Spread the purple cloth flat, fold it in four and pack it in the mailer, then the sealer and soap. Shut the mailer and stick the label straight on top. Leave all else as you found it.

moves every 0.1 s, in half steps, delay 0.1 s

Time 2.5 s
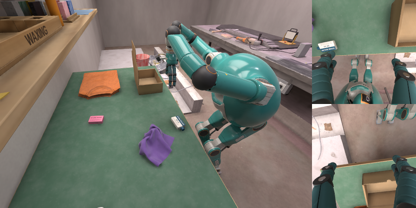C539 R536610532499600500513500401126t500425646i512574647m488574647e582585582 L522603439500600501487500599126t500575645i512426647m488426647e548570373

hold
R500496500 L500496500
R500484500e502486500 L500484500e500490502
R502468500500500502500e504468500 L502468500e502478504
R502456500e508452500 L502456500500500502500e504464504
R502448500e512438497 L502446500e508456506
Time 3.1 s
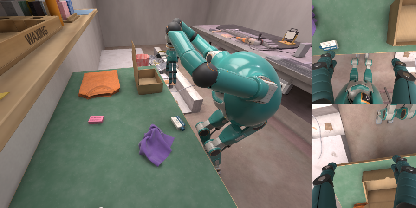C539 R536605532498600500513501401126t500425646i512574647m488574647e582581582 L522598439500600500487500599126t500575645i512426647m488426647e548567374

R500448500e514436497 L502448500e508456508
R500460500e514442499 L502458500e508460506
R500458498498500502500e518436499 L500456502500500502500e510456503
R502452500e526424497 L500452502e512452505
R502456500e528420494 L502456500e514452503
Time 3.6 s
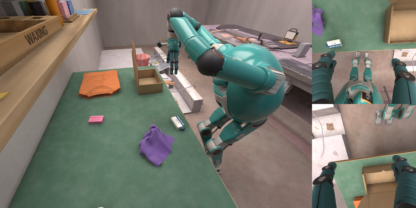C539 R536592532498600500513500401126t500425646i512574647m488574647e586564581 L523584439499600500487499599126t500575645i512426647m488426647e550555375

R502462500e530416492 L502464498e514458503
R502458500e541396486 L500458500e516452505
R500460500e543390480 L500460500e518452507
R500464500e539396476 L500466500e518458507
R500468500e531404474 L500468500e521458509
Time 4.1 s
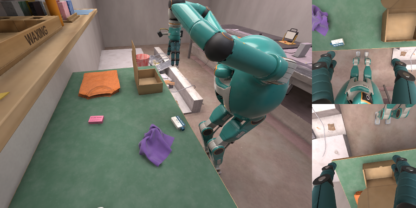C539 R537580532498600500513500401126t500425646i512574647m488574647e596537578 L523573439499600500487499599126t500575645i512426647m488426647e555542377

R498474500e524408471 L498478498e525462509
R496490500500500498500e512428471 L494494498500500498500e519476509
R496506500500502496500e499470484 L494508498500500496500
hold
hold
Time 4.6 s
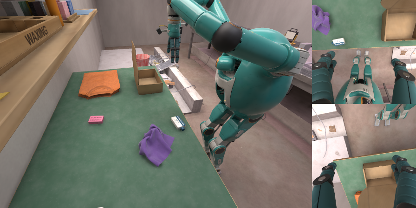C539 R536578532500600501513501401126t500425646i512574647m488574647e601516570 L522571439501600500487500599126t500575645i512426647m488426647e560535379

L502490502
hold
L503502490500496502500t500493500i500507500m500507500
L508512468500488500500t500488500i500512500m500512500e514486461
L515522443500478500500t500489500i500511500m500511500e526474434
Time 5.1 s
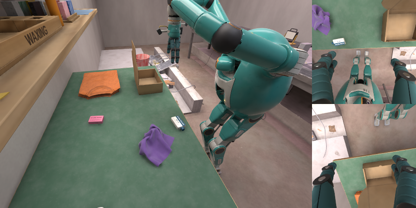C539 R536577532500600500513500401126t500425646i512574647m488574647e601517571 L523571438500600500485500599124t500571646i512430647m488430647e559535378

L522530423500468502500t500491500i500511500m500511500e533486414
L527540410500464500500t500493500i500511500m500511500e535508406
L527540406500464500500t500494500i500511500m500511500
L527540406500462500500t500494500i500511500m500511500
L527542406500462498500t500494500i500511500m500511500
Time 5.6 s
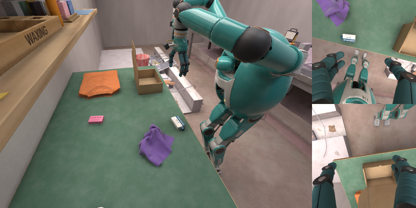C539 R536577532499600500513500401126t500425646i512574647m488574647e601517570 L528581415499600500455500589092t500557646i512448647m488448647e568534355

L527542406500462500500t500493500i500511500m500511500
L527540406500464500500t500492500i500511500m500511500
L527540406500464500500t500491500i500512500m500512500
L525540408500462500500t500491500i500512500m500512500
L523538415498466500500t500491500i500512500m500512500e559508451
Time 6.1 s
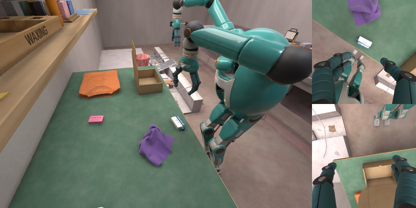C539 R536577532499600500513500401126t500425646i512574647m488574647e601517571 L535593389499600500426499567065t500546646i512464647m488464647e583540334

L520530433498474500500t500491500i500506500m500506500e550502463
L514520455500482500500t500489500i500505500m500505500
L507508478500490500500t500488500
Lt500498499i500504499m500504499
Lt500488496i500511497m500511497
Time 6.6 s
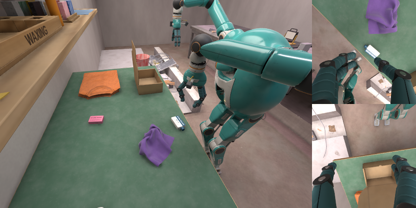C539 R536577532499600500512500401126t500425646i512574647m488574647e601517571 L539599375499600500415499552040t500531646i512474647m488474647e594541324

Lt500497500i500501500m500501500
Lt500488498i500506499m500506499
R496502500500500502500 Lt500502501i500496501m500496501
R490510503500502506500 Lt500501501i500496501m500496501
R482518505501506510500
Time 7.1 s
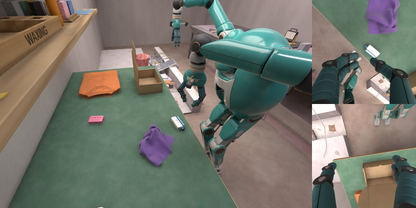C539 R536577532498600500512501401126t500425646i512574647m488574647e601517571 L539599376499600500415499553028t500524644i512479646m488479646e594541324

R476524505501508514500e502498500
R470532506501510518500e504496500 Li500499500m500499500
R466536506501512524500e504502504
R462540506499512526500e504508508
R460540502496508528500e504508508
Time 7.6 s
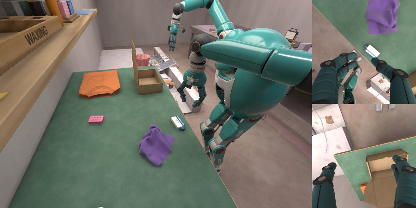C539 R527586534482598502503503400126t500425646i512574647m488574647e601518571 L539599376499600500415499553034t500526646i512475647m488475647e594541325

R462542496492506531500e506508508
R465542488488504533500e507508510
R469538480484500533500e507508510
R472528469480496531500e508506508
R476520461476492529500e506508508
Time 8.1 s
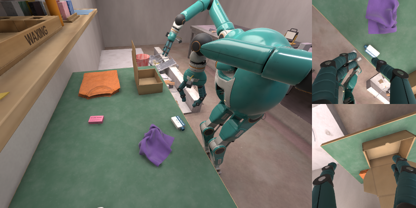C539 R517596531454589493500493400126t500425646i512574647m488574647e603519573 L539598376499600500415499553034t500526646i512475647m488475647e594541325

R480508457472488530500e508504506
R486492459474488529500e512494501 L498496500500500500500
R492486468481492525500e510484491 L500502500
R495478478489496521500e509474483
R499476482495498514500e509472479
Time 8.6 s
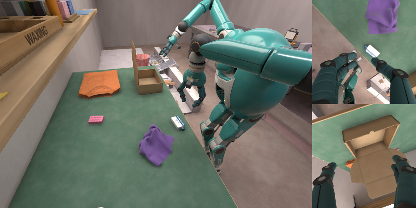C539 R512596521435571472513474404126t500425646i512574647m488574647e605519573 L539599376500600500415500553034t500526646i512475647m488475647e594541325

R503478480497498510500e507474482
R509486479494496506500e505476482
R513488479494492504500e507478482
R515494479496492502500e505482484
R517496481496492500500e505482484
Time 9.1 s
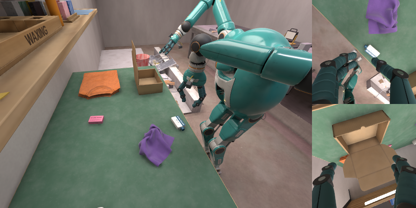C539 R515591515432565466520471406126t500425646i512574647m488574647e607512568 L539599376500600500415500553034t500526646i512475647m488475647e594541325

R517496483496494498500e505484486
R515500487498494496500e503488488
R513504489e501492490
R510502493500496498500
R506500496
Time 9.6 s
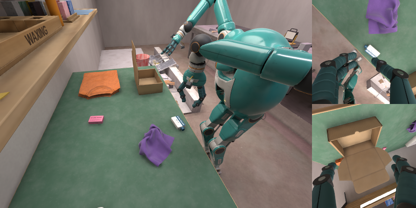C539 R519591511435565461524469408126t500425646i512574647m488574647e608508564 L539599376500600500415500553034t500526646i512475647m488475647e594541325

hold
hold
hold
R500498500498500500500
R500494494494498500500
R499488488490496501500
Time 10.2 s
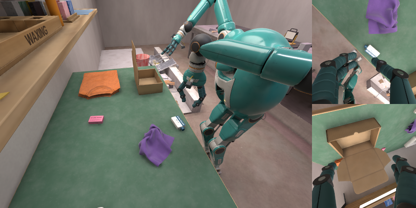C539 R519591510436565459525468409126t500425646i512574647m488574647e608507564 L539599376499600500415500553034t500526646i512475647m488475647e594541325

R499482482484492503500
R501476474478488503500
R502470466474486501500e504536536
R508468460472482502500e500544540
R514466455470476500500e496556542
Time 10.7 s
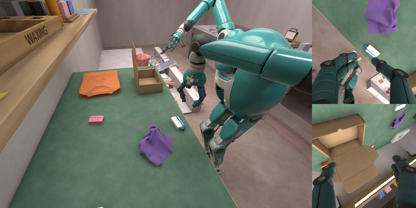C539 R520584503440555442535452419126t500425646i512574647m488574647e609514571 L539598376499600500415500553034t500526646i512475647m488475647e594541325

R519466451468470498500e490564543
R529472446470466494500e480572539
R537474442474462493500e472578536
R545484441479456491500e457582528
R549494439485452487500e445582519
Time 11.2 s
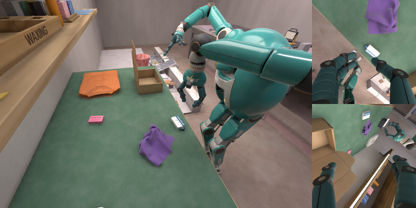C539 R528576488465537414553432449126t500425646i512574647m488574647e606531581 L539599376499600500415500553034t500526646i512475647m488475647e594541325

R555506441493450486500e434580506
R557518441503448488500e421576492
R555528445515448489500e415568479
R551538449526452491500e410554465
R544544454534454494500
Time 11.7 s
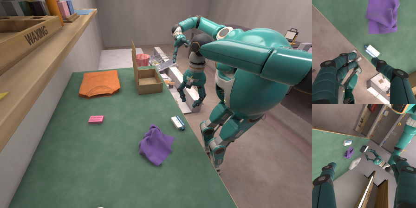C539 R544581472513542410561425474126t500425646i512574647m488574647e587552582 L539599376500600500415500553034t500526646i512475647m488475647e594541325

R534548460542460500500
R522552467548466505500
R508548471553472511500e416506423
R497542476553478517500e421498416
R487536479551486521500e433484416
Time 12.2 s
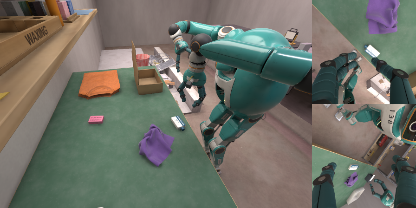C539 R550595463536575444572440466126t500425646i512574647m488574647e562559565 L539598376499600500415500553034t500526646i512475647m488475647e594541325

R479526481549492525500e443476415
R473514483546496530500e456470420
R471510486542500530500e464472424
R471502486534502530500e472472431
R473496487528502529500e481474443
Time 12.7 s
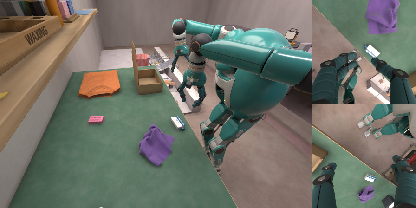C539 R543601459517597484584477451126t500425646i512574647m488574647e547553543 L539598376499600500415500553034t500526646i512475647m488475647e594541325

R477492491521502523500e487478453
R484492493515502517500
R490498495511502511500
hold
R500498500500500502500
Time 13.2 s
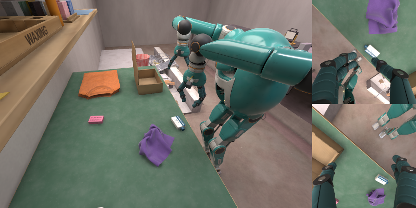C539 R538599457501600500585500447126t500425646i512574647m488574647e543547531 L539599376500600500415500553034t500526646i512475647m488475647e594541325

R500498500
hold
hold
B501501500
B504505501
B508510503
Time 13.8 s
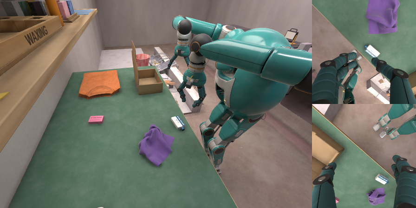C539 R537599457500600500585500447126t500425646i512574647m488574647e543547531 L539598375499600500415500553034t500526646i512475647m488475647e594541325

B512516505
B516521506
B519525507
B522529507
B525532508
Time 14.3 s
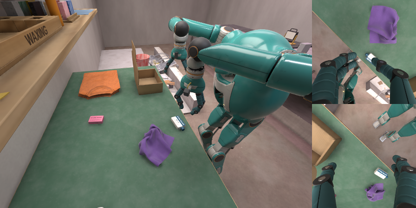C539 R531599443500600500586500449126t500425646i512574647m488574647e536547519 L534598361499600500414500551034t500526646i512475647m488475647e590541314

B526534509
B527535510
B528536510
B527536510
B526534509
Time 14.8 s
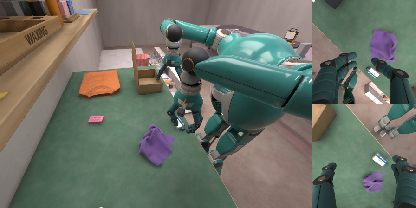C539 R519599418500600500588500452126t500425646i512574647m488574647e522547495 L525598336499600500412500548034t500526646i512475647m488475647e584541291

B525532509
B523530508
B521527507
B518523506
B514518505
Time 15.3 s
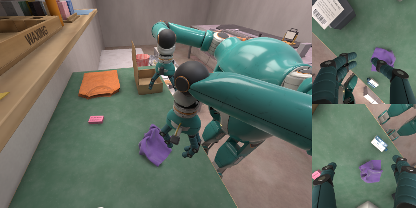C539 R510599396500600500589500455126t500425646i512574647m488574647e510547472 L518599314500600500411500545034t500526646i512475647m488475647e578541270

B509512504
B505507502
hold
hold
hold
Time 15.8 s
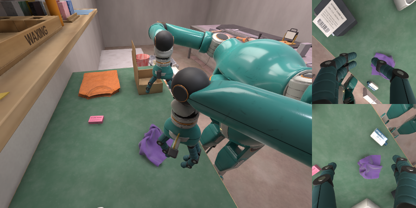C539 R507599389500600500590500456126t500425646i512574647m488574647e506547463 L517599308500600500410500544034t500526646i512475647m488475647e577541263

hold
hold
R504508494t500502500i500499500m500499500 L496508504
R505514488t500510500i500490500m500490500 L495516512
R507518486500502500500t500512500i500488500m500488500 L493518514
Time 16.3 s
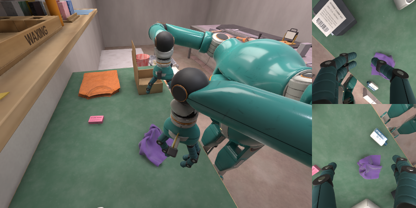C539 R508600389500600500590500456126t500426646i512573647m488573647e506547463 L516600309500600500410500544034t500526646i512475647m488475647e576541263

R507518486t500511500i500489500m500489500 L491518515
R509520483t500508499i500490499m500490499 L491522517500502500500
R509524481500502500500t500506500i500489500m500489500 L491524519
R511526479t500505500i500489500m500489500 L487526521
R513528477500502500500t500506500i500488500m500488500 L487528523
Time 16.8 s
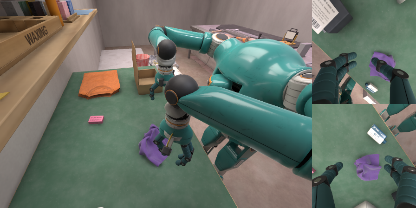C539 R510606384500600500589500454095t500442646i512554647m488554647e505550458 L514606314500600500411500545034t500526646i512475647m488475647e571544265

R513530475t500507500i500489500m500489500 L487530523500502500500
R513530475500502500500t500508500i500489500m500489500 L487530523
R513530475t500508500i500488500m500488500 L487530525
R511528477500502500500t500509500i500488500m500488500 L487530525
R511528477t500509500i500488500m500488500 L487530525500502500500
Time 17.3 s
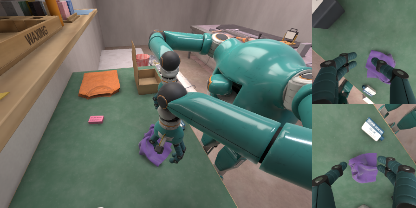C539 R513614377500600500588500453068t500452646i512537647m488537647e503554451 L510614321500600500411500546034t500526646i512475647m488475647e565548269

R513530475498502500500t500509500i500490500m500490500 L487530525
R513530475t500511500i500494500m500494500 L487530523
R513530477500502500500t500512500i500496500m500496500 L487530523500502500500
R513528477500504500500t500512500 L487530523
R511528477t500508498i500492498m500492498 L489530523
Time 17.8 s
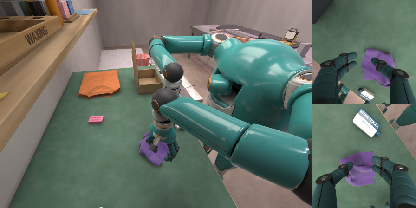C539 R516622371500600500587500451041t500468646i512526647m488526647e503559444 L507622327500600499412500547034t500526646i512475647m488475647e558553273

R511526479t500503500i500499500m500499500 L489526521
R509524479500502500500t500501500i500501500m500501500 L489524519
R507520484 L491520517500502500500
R507516488t500501500 L493516514e489504511
R507514488 L495514512e490502509
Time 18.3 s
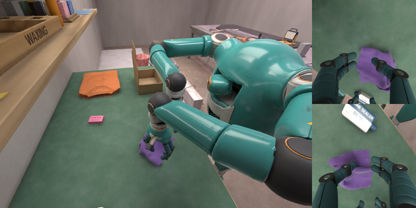C539 R519629365500600500586500449034t500473645i512524646m488524646e504564438 L504629332500600500412501548034t500526646i512475647m488475647e553557277

R507514488 L495514512e492504508
hold
R500502498 L498502502
L500502500
hold
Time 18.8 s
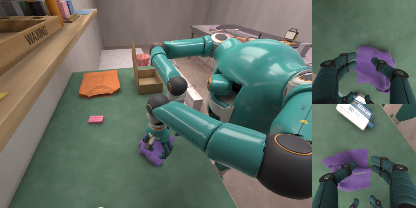C539 R520631363500600500586500449034t500474645i512525647m488525647e504565435 L503631334500600500412500548034t500526646i512475647m488475647e551558279

R500502500 L500502498
R498518500 L502520498
R496538500500496500500 L504540496500498500500
R496552498500494500500 L504552496502496500500
R496554498500494500500 L502552496500496502500
R496540500 L504540498500496500500
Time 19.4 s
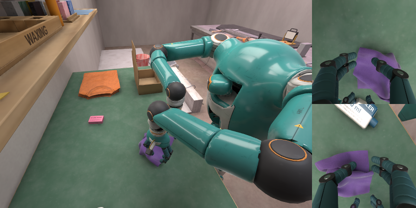C539 R519639363500600500587500451034t500474645i512525647m488525647e505569435 L504639334500600500412500547034t500526646i512475647m488475647e551562279

R498526500498498500500 L502526498500498500500
R500518500 L500520500
R502516500 L500516500
R500510500 L500508500
hold
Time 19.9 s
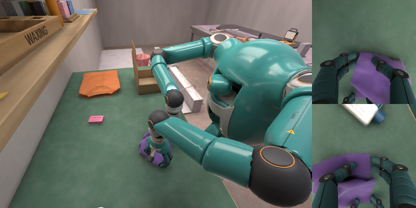C539 R519646363500600500588500453034t500474645i512525647m488525647e505574435 L504646333500600500411500545034t500526646i512475647m488475647e551566279

R500500500
hold
hold
R500502500
R500504500
Lt500501500
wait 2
Rt500504500i500495500m500495500 Lt500495500i500505500m500505500
L500502500
Rt500505500i500495500m500495500 Li500505500m500505500
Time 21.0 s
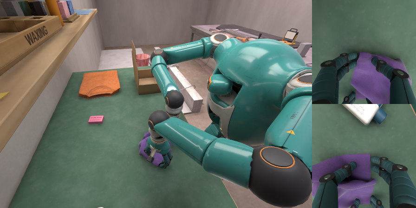C539 R519647363500600500588500453031t500475645i512523647m488523647e505574435 L504646333500600500411500545031t500525646i512477647m488477647e551566279

Rt500505500i500495500m500495500 Lt500495500i500505500m500505500
Rt500501500i500495500m500495500 Lt500495500i500505500m500505500
Ri500495500m500495500 Lt500495500i500505500m500505500
Ri500495500m500495500 Lt500494500i500505500m500505500
Ri500495500m500495500 Lt500494500i500505500m500505500
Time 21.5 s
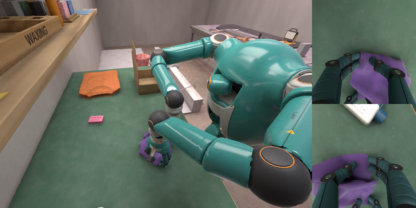C539 R518647363499600500588500453023t500475646i512516647m488516647e505574435 L504646333500600500411499545019t500520646i512484647m488484647e551566279

Rt500501500i500495500m500495500 Lt500494500i500505500m500505500
Ri500495500m500495500 Lt500494500i500506500m500505500
Ri500495500m500495500 Lt500493500i500506500m500506500
Ri500495500m500495500 Lt500498499i500506500m500506500
Ri500495500m500495500 Li500506500m500506500
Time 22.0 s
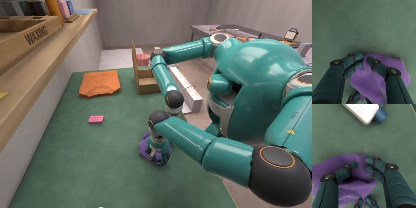C539 R518647363499600500588500453017t500475646i512509647m488509647e505574435 L504646334499600500411499545005t500514647i512492647m488491647e551566279

Ri500495500m500495500 Li500506500m500506500
Ri500495500m500494500 Li500506500m500506500
Ri500497500m500497500 Lt500493498i500504498m500504498
Rt500508498i500496498m500496498 Lt500486495i500508495m500508495
Rt500514496i500492496m500492496 Lt500482493i500511494m500511494
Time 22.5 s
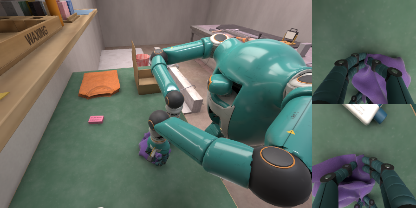C539 R519647363499600500588500453011t500475646i512503647m488503647e505574435 L504646333500600500411500545000t500513645i512498647m488498647e551566279

Rt500518494i500490494m500489494
Ri500491495
Rt500510497i500492497m500493497
Rt500509497m500493497
R500500500
Rt500510496i500492496m500492496
R500500500
Ri500492496m500492496 L500500500
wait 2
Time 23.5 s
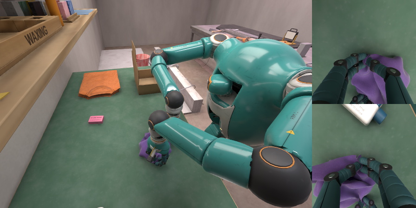C539 R519647363500600500588500453000t500485644i512497645m488497645e505574435 L504646333500600500411500545000t500511645i512497647m488498646e551566279

Li500511494
R500500500
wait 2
R498488500 L500488500
R494474504500496500500 L500474502500498500500
R483462515500490502500 L494462508500490502500
R468454530502482502500 L489454517500482502500
R452442543502474502500 L485442523500474502500
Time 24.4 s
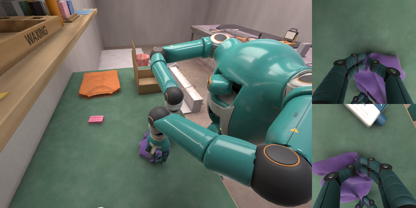C539 R517642365499600500590500456000t500485644i512497645m488497645e505571437 L504641334499600500409499542000t500511645i512497646m488498646e551564279

R445436551500468504500 L483434527500470504500
R439432555500466504500 L484432529500468504500
R439430555500466504500 L482432529500468504500
R439432555500468504500 L480432529500468504500e485460523
R439432555500466504500 L482430529502466504500
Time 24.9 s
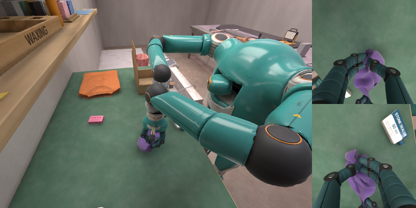C539 R502624379496600499599504484000t500485644i512497645m488497645e503559453 L499624341496600500401496516000t500511645i512497646m488498646e548556283

R439430555502466506500 L482430529502466504500
R439430553502468506500 L481432527500468504500
R439432547500470506500e512460539 L475432523498472506500
R436432538500474506500 L469432520500476506500
R431430516499482510500 L452430505499484510500
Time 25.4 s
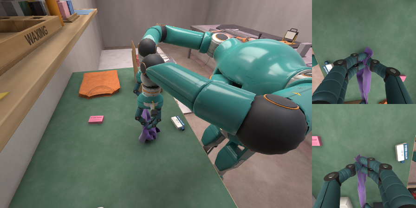C539 R486604394492600498599508514000t500485644i512497645m488497645e506548467 L494604349492600498401492485000t500511645i512498646m488498646e544545291

R426428496499492514500 L435428490497492514500
R423430484499498516500 L427430480497496514500
R425434482497500514500 L427434480497500514500
R437444485497500512500 L439444481495500512500
R453460489499500510500 L455460486497500510500
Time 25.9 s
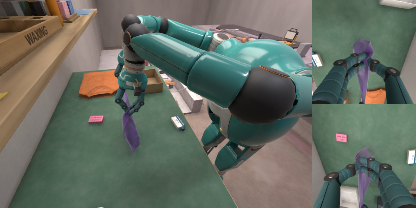C539 R466585394481598495595519523000t500485644i512497645m488497645e507541463 L477585347481598496405481477000t500511645i512498646m488498646e542537299

R476480493 L475480491
R492494498500502504500
hold
L500500498
hold
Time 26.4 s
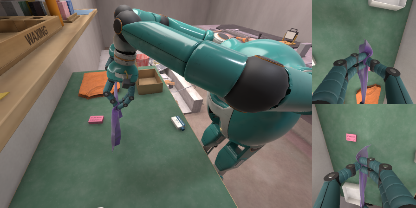C539 R459579392477597495594524522000t500485644i512497645m488497645e507539459 L470579346477597495405476478000t500511645i512498646m488498646e541535302

hold
L500502498
hold
hold
hold
